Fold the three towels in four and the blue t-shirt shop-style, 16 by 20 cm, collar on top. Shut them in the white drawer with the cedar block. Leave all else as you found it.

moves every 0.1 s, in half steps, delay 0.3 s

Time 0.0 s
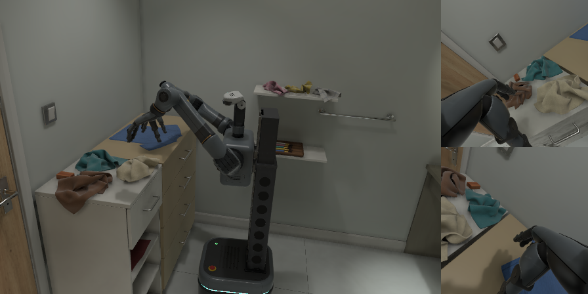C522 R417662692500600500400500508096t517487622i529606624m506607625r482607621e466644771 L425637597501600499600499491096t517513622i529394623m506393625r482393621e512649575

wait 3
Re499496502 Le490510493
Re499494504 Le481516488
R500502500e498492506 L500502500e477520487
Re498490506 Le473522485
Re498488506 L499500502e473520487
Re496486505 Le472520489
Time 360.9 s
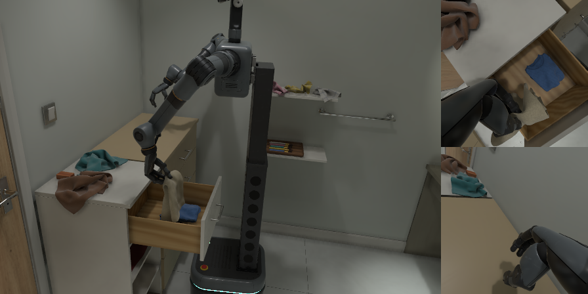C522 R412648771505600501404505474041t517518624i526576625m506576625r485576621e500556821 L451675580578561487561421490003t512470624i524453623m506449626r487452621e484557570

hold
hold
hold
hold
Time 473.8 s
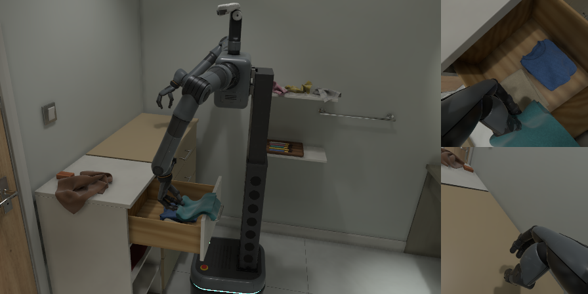C522 R418656789500600500404500474033t517522623i526572625m506572625r485572621e513559821 L463707578571569487568428488003t511471625i523454623m506449625r487452621e480576571

L478538504502500515500
L475538505502500515500
L472536504503500518500
L469534505502500520500
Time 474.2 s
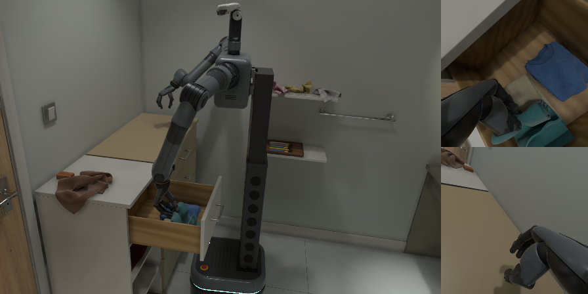C522 R418656789500600500404500474033t517522623i526572625m506572625r485572621e513559821 L458716579564576489574435487003t511471624i523454624m506449625r487452621e478583573

L469532505502500520500
L467528506504500520500
L469522505504500522500
L473518506504500522500
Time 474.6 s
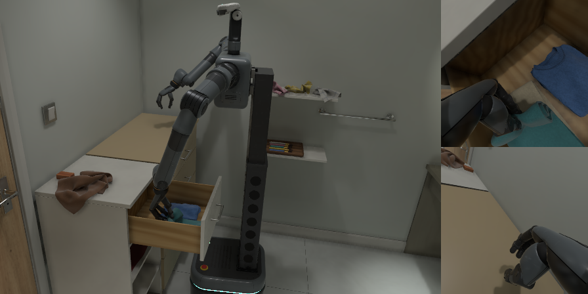C522 R418656789500600500404500474033t517522623i526572625m506572625r485572621e513559821 L451724580555583490582444485003t511471624i523453624m506449626r487452621e478590574

L478512504501500517500
L484506504501500511500
L491502503502500507500
hold
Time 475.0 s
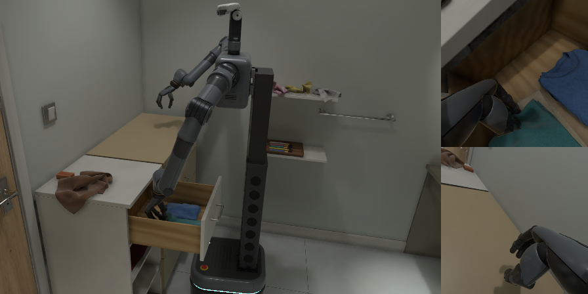C522 R418656789500600500404500474033t517522623i526572625m506572625r485572621e513559821 L444730582542591493589458484003t511470624i524452624m506448626r487452621e484598574

L500500500
hold
hold
hold
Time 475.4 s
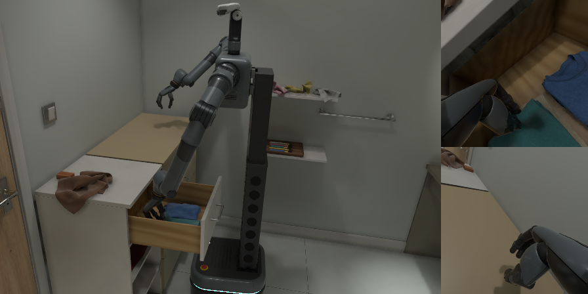C522 R418656789500600500404500474033t517522623i526572625m506572625r485572621e513559821 L442731582537593493591462483003t511470624i524452624m506448626r487452621e487600574

hold
L498500501501498504500
L496498501500498506500t507481494i500504498m500503497r500494500
L498498501502500507500t506498499i501487502m500488500r499486501
L496498501501500509500t505511500i502477502m500480499r498478500
L498498501501500509500t505514500i503473500r498476500
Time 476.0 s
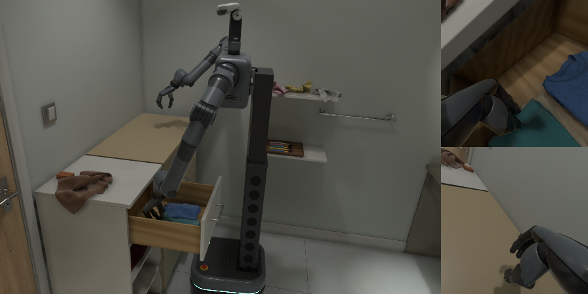C522 R418656789500600500404500474033t517522623i526572625m506572625r485572621e513559821 L441731582536593494592464484003t511470624i524452624m506448626r487452621e488601573

L496498501501500509500t502514500i502479497m500486499r499485499
L498498501502498507500t500506499i501490498m500493499
L498496501502498507500t500501500i500498500
L496496501500500508500m500499500
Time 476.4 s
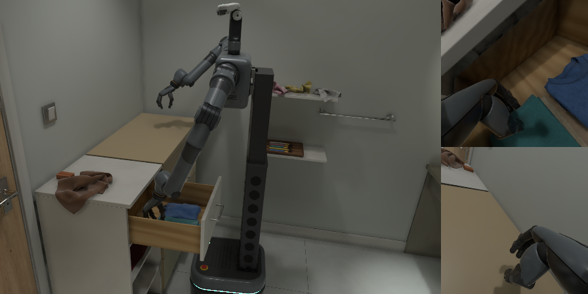C522 R418656789500600500404500474033t517522623i526572625m506572625r485572621e513559821 L440730582531595494594469484022t516474624i525438627m506433626r486435622e492602573

L498498499500500508500
L496496501501500509500
L498494501501500509500m500501500
L498492501501500509500
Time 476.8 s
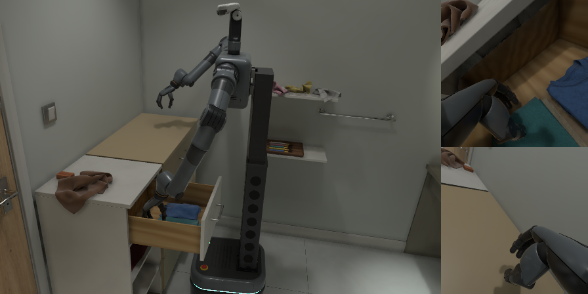C522 R418656789500600500404500474033t517522623i526572625m506572625r485572621e513559821 L439730582525597496595475484043t517483624i526424625m506424624r485424621e497604573

L496490501502500507500
L496490501502500507500
L496492499501500509500
L500496500
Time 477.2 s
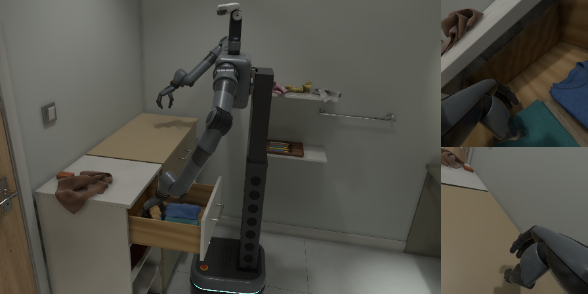C522 R418656789500600500404500474033t517522623i526572625m506572625r485572621e513559821 L439729583519598496597480484042t517483624i526424625m506424625r485424621e504607573

hold
hold
hold
L501486498
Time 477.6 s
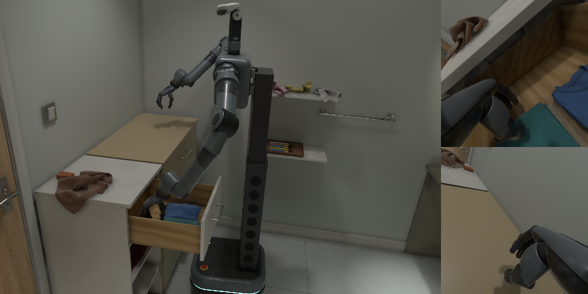C522 R418656789500600500404500474033t517522623i526572625m506572625r485572621e513559821 L437727583514599498598486483042t517483624i526424625m506424625r485424621e509609574

L502472499501500502500
L507460498500500506500
L513450498502500507500
L522446496502502507500
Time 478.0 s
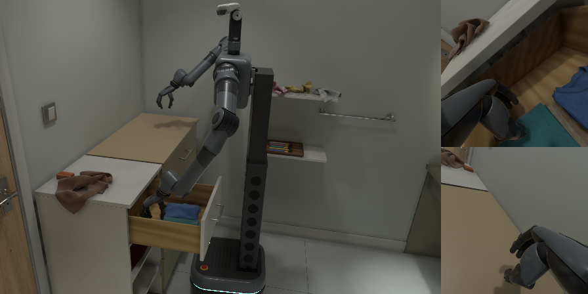C522 R418656789500600500404500474033t517522623i526572625m506572625r485572621e513559821 L437725582513599498598487483042t517483624i526424625m506424625r485424621e509607573

L531446495502504507500
L537448497501506504500
L537450497501508504500
L523446501503512505500
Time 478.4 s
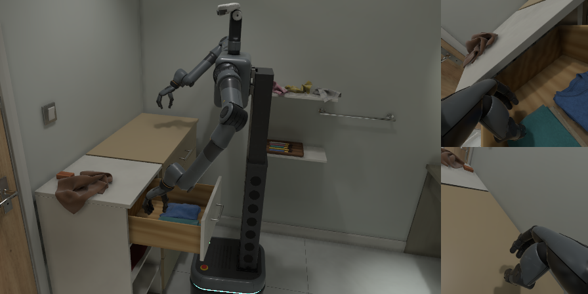C522 R418656789500600500404500474033t517522623i526572625m506572625r485572621e513559821 L441714582508600498598492482042t517483624i526424625m506424625r485424621e517600571

L509440505503514505500
L500436506501514504500
L497436510501516504500
L495438511503516505500
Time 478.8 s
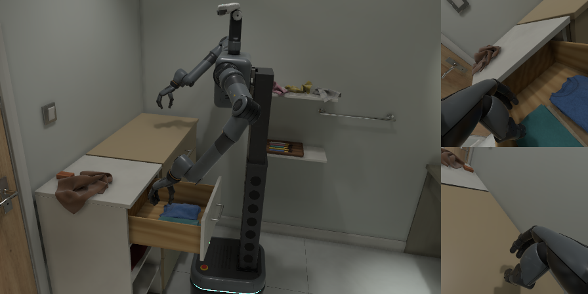C522 R418656789500600500404500474033t517522623i526572625m506572625r485572621e513559821 L447702582504600499597496475042t517483624i526424625m506424625r485424621e528593570

L495438511503516503500
L490440512502516501500e503462497
L481444513500518500500
L474446517500518500500
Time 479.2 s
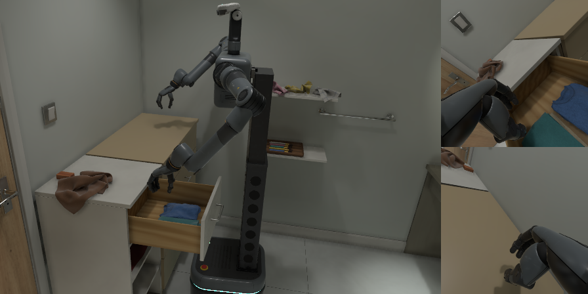C522 R418656789500600500404500474033t517522623i526572625m506572625r485572621e513559821 L446690584501600499594499465042t517483624i526424625m506424625r485424621e532584570

L467448519500516500500
L467454519500514500500
L469460518500514500500e478486495
L475470513500512500500e484498497
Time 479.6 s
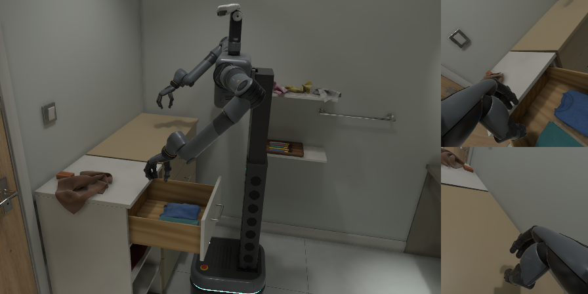C522 R418656789500600500404500474033t517522623i526572625m506572625r485572621e513559821 L441675588500600500588500452042t517483624i526424625m506424625r485424621e531575569

L481480507e488502498
L491492503502502499500
hold
L500500500500500500500
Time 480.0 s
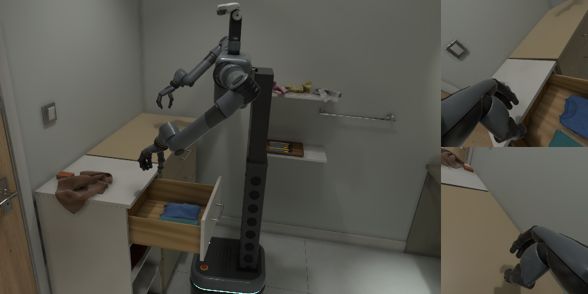C522 R418656789500600500404500474033t517522623i526572625m506572625r485572621e513559821 L435668591500600499583500444042t517483624i526424625m506424625r485424621e526572568

hold
L499498502t500496500i500504500m500503500r500503500
L488496505t500491500i499509500m500509500r501508500e494506498
L472494508500498500500t500487500i499513500m500512500r501512500e485508495
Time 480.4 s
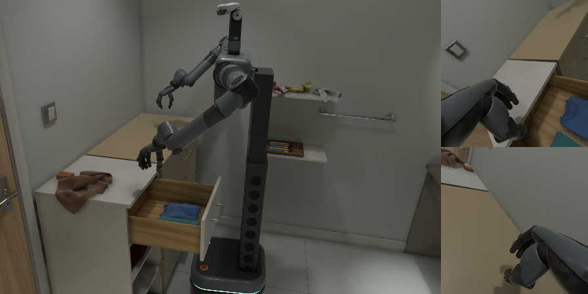C522 R418656789500600500404500474033t517522623i526572625m506572625r485572621e513559821 L434667591500600500583500444042t517483624i526424625m506424625r485424621e525572568

L457492512500496500500t500488500i499513500m500512500r501512500
L444492518500494500500t500490500i499507500m500506500
L434492524500494500500t500495500i500505500m500506500r500506500
L432494525499494502500t500498499i500503499m500501499
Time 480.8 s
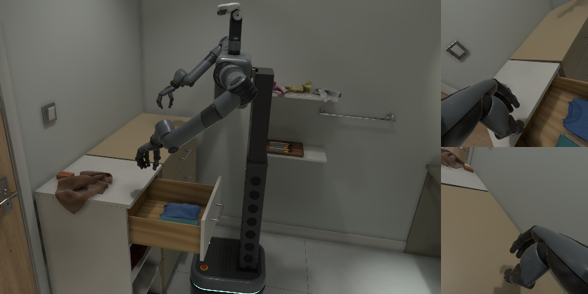C522 R418656789500600500404500474033t517522623i526572625m506572625r485572621e513559821 L431666592500600500583500444026t517475624i525432625m506432625r485431621e523573567

L432494523499494502500t500492497i499506498m500504499e437500501
L433494519499492502500t500499500i500501500m500501500e445514502
L433496521499492502500e451528502
L432498523502494501500
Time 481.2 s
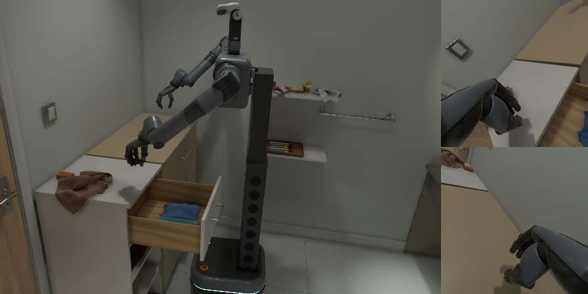C522 R418656789500600500404500474033t517522623i526572625m506572625r485572621e513559821 L416665598500600500586500448008t517466624i524442625m506440624r486441621e508570567

L430500524502494501500i500499500
L427502526499494502500
L427510526499492502500
L425516525500492500500
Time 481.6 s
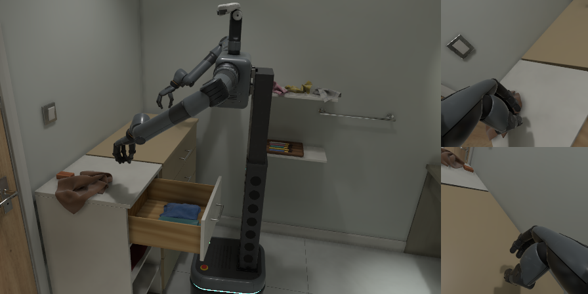C522 R418656789500600500404500474033t517522623i526572625m506572625r485572621e513559821 L402665602500600500588500453007t517465624i524442625m506441625r486441621e497576567

L430522524500492500500
L435528522499492502500
L447532517499492502500
L457536516499494502500
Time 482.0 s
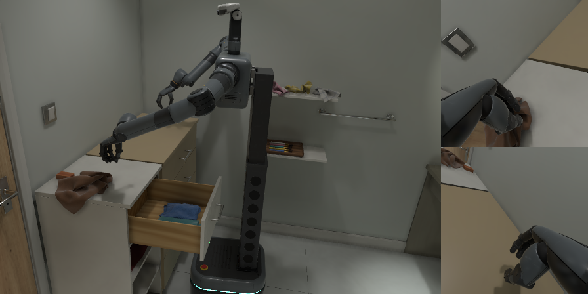C522 R418656789500600500404500474033t517522623i526572625m506572625r485572621e513559821 L385668607500600500591500458007t517465624i525442625m506441625r486441621e485586571

L469544511499494502500
L479550508499494502500
L486542506
L493532504
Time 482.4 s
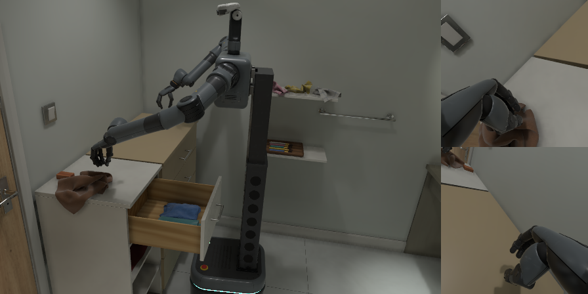C522 R418656789500600500404500474033t517522623i526572625m506572625r485572621e513559821 L374676611500600500593500463007t517465624i525442625m506441625r486441621e475596577

L498518501500498500500
hold
hold
hold
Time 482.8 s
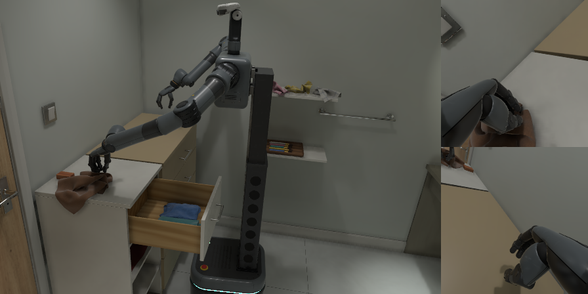C522 R418656789500600500404500474033t517522623i526572625m506572625r485572621e513559821 L371684612500600500594500465007t517465624i525442625m506441625r486441621e471602581

hold
L501506498
L500512500
L502512501
L502512501
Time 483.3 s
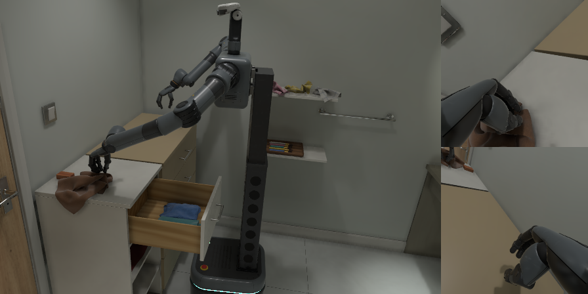C522 R418656789500600500404500474033t517522623i526572625m506572625r485572621e513559821 L371684612500600500594500466007t517465624i525442625m506441625r486441621e471602582

L500512500
L500512500
L502512501
L502512501
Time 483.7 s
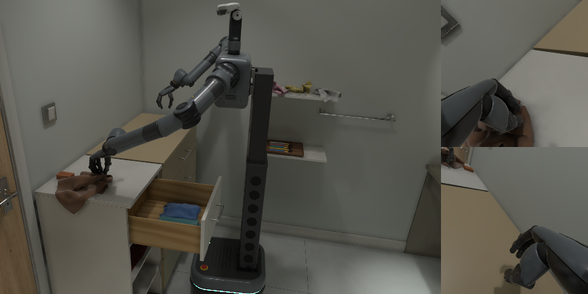C522 R418656789500600500404500474033t517522623i526572625m506572625r485572621e513559821 L372687612500600500594500466007t517465624i525442625m506441625r486441621e471604582

L500510500
hold
hold
hold
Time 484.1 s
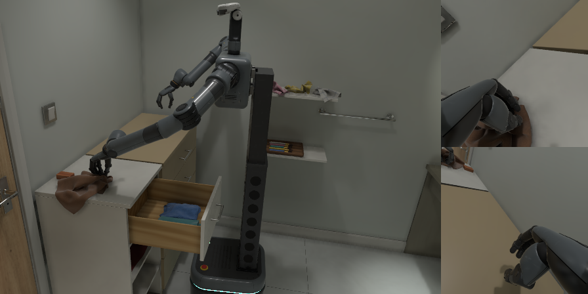C522 R418656789500600500404500474033t517522623i526572625m506572625r485572621e513559821 L372689612500600500594500466007t517465624i525442625m506441625r486442621e471605583

Lt500499499
Lm500501500
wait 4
Lm500499500
Lr500499500
Lt500500501
L500506500
hold
hold
hold
L504504499
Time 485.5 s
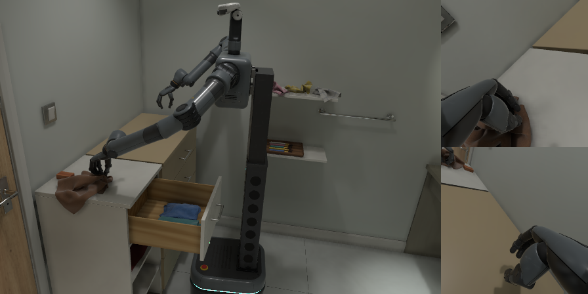C522 R418656790500600500404500474033t517522623i526572625m506572625r485572621e513559821 L372690612500600500594500466006t517465624i524442625m506442624r486442621e470606584

L512506502498504499500m500499501
L521506506498508499500
L528504511500510500500t500501500m500500501
L534504512501510498500
L537506516501512498500
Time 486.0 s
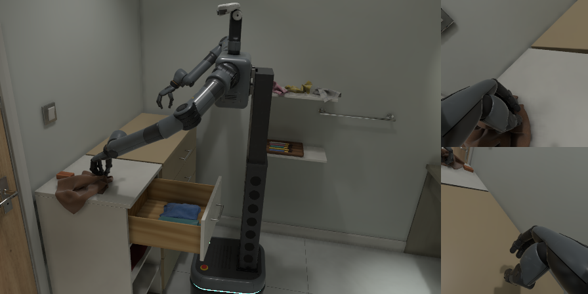C522 R418656789500600500404500474033t517522623i526572625m506572625r485572621e513559821 L373690612499600499593500464006t517464624i524442625m506441625r486441621e471605583

L536506519501514498500t500502500m500501500r500501500
L533506523501516498500
L532506525501516498500t500502500m500501499
L529504528501516498500m500500499
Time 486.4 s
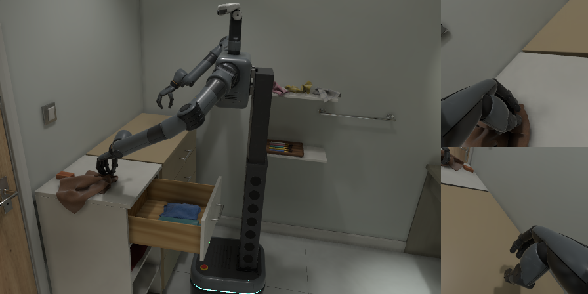C522 R418656789500600500404500474033t517522623i526572625m506572625r485572621e513559821 L379690615499600499591500458006t517464624i524442625m506441625r486441621e475604580

L529506530501518498500
L528506532501518498500
L527504534500518500500t501501500
L525504535500518500500
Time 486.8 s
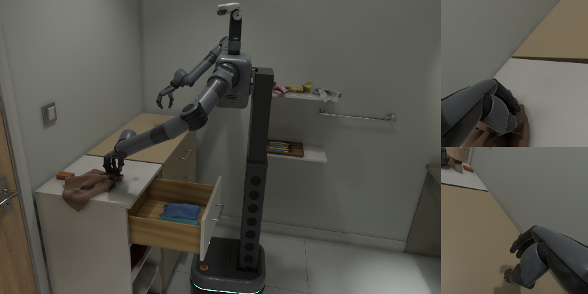C522 R418656789500600500404500474033t517522623i526572625m506572625r485572621e513559821 L386690621500600499584500446007t516465623i524442625m506442624r486442621e478604579

L522504536501518498500t501500500
L520504536501518498500
L519502535501516498500
L517504534501516498500
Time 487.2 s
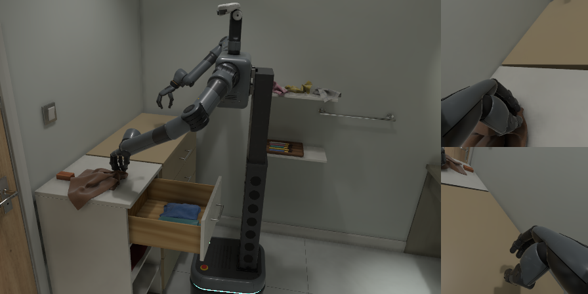C522 R418656789500600500404500474033t517522623i526572625m506572625r485572621e513559821 L391690628499600499576500435007t517466623i524442625m506442624r486442621e479605578

L516504536502516501500m500499501
L516502536502516501500t500499500
L515504534500516500500
L511504531500514500500
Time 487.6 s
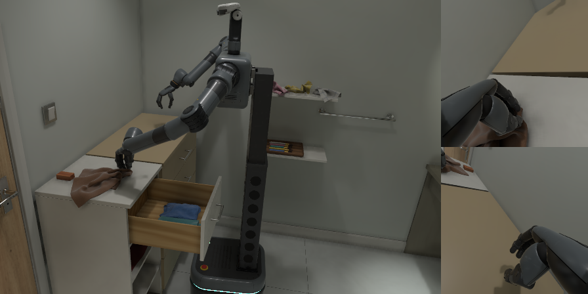C522 R418656789500600500404500474033t517522623i526572625m506572625r485572621e513559821 L394691634500600499569499427007t517466623i524442625m506442624r486442621e478606579

L509504526500512500500
L506504521501508498500t501499501
L504504514501504498500m500498501
L503504505500502500500
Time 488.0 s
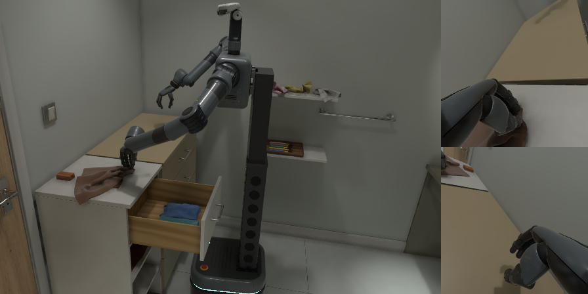C522 R418656789500600500404500474033t517522623i526572625m506572625r485572621e513559821 L398691642500600499559500419007t516465623i525442625m506442624r486442621e477608581

hold
hold
hold
L500490500t502499499
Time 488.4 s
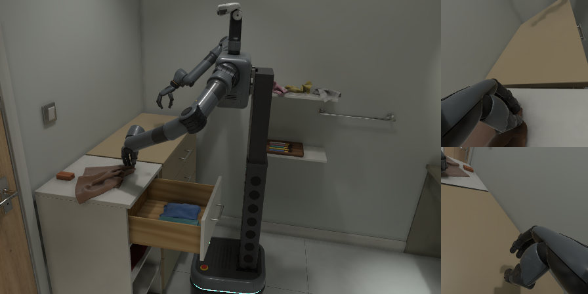C522 R418656789500600500404500474033t517522623i526572625m506572625r485572621e513559821 L398691644500600499556500417006t516465624i525442625m506442625r486442621e477608581

L501476498
L502462492502500499500m500499500
L507452485502498499500t499501500m500501500
L516446476m500501499
L523444465500496500500
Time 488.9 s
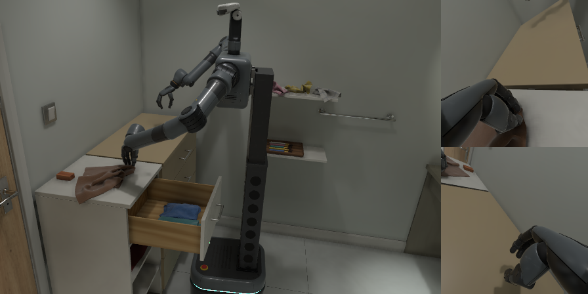C522 R418656789500600500404500474033t517522623i526572625m506572625r485572621e513559821 L398688645500600499556500417006t518464624i525442625m506441625r486442621e477607580

L528450456
L529454453500498500500
L527460452500496500500
L525466451501496498500
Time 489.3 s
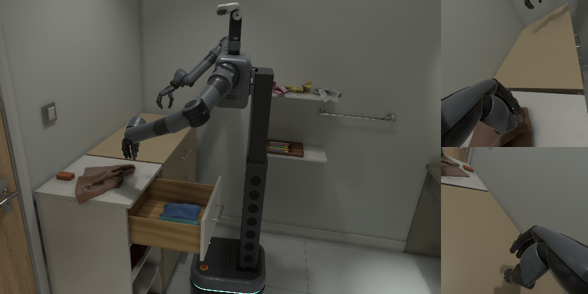C522 R418656789500600500404500474033t517522623i526572625m506572625r485572621e513559821 L401677639500600500558500418006t517464623i525442625m506442624r486442621e481598575

L526472449501496498500
L525474445500496500500
L525474441500494500500
L525476439500494500500
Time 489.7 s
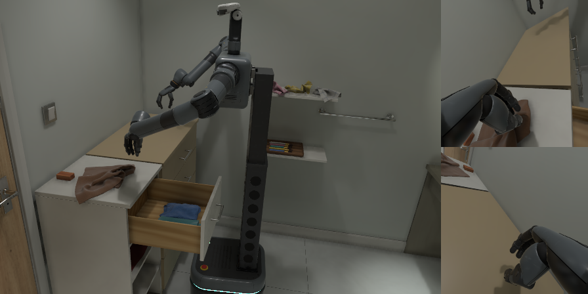C522 R418656789500600499404500474033t517522623i526572625m506572625r485572621e513559821 L408668629500600500560500420006t517464624i525442625m506442624r486442621e490587569

L524484443500496500500
L522490450501496498500
L516494461
L509496471498498499500
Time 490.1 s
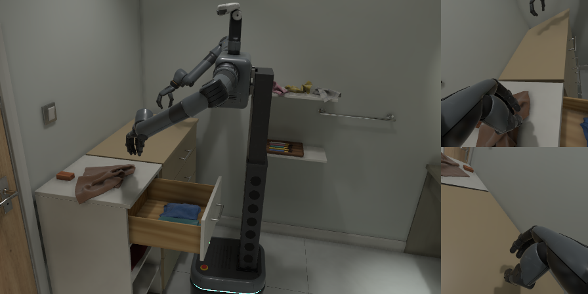C522 R418656789500600499404500474033t517522623i526572625m506572625r485572621e513559821 L413662616500600500563500422006t517464624i525442625m506442624r486442621e498575567

L505498485
hold
hold
R497500482t500502500i500496500m500496500r500496500
